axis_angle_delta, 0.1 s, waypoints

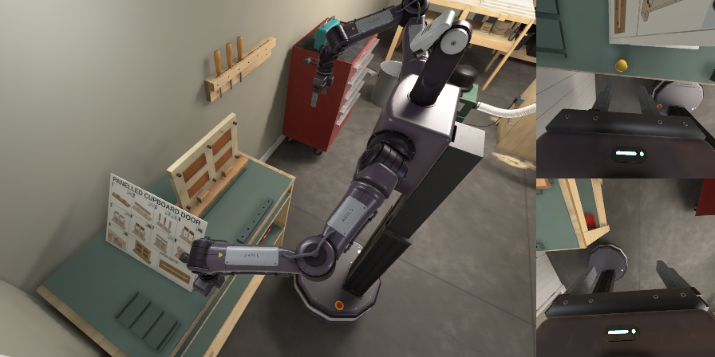R 429 -275 331, 0 0 -100, 0 -100 0, 110. L 399 604 89, 4 0 -100, 1 -100 0, 46. Base. Camera 114 819 1050, 29 -58 -76, -87 -50 5

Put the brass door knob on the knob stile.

right position: 0.1 0.0 -0.1; rotation: 0.95 0.29 0.08 0.1
left position: 3.1 1.2 -1.1; rotation: 0.02 0.91 -0.41 2.2
base: 0.0 -0.1 -0.1
